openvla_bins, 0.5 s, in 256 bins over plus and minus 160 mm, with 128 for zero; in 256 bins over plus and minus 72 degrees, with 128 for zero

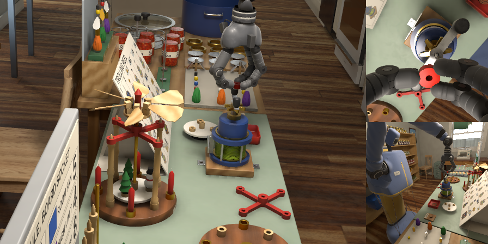R 137 -91 1591, -7 91 41, 86 -15 48, 13, tips 0 -19 158, 15 17 159, -15 16 160. Base. Camera 807, 7 -91 -41

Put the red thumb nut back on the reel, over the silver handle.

130 142 145 129 120 124 0 128 128 128 128 128 128 128 128 128 128 128 128
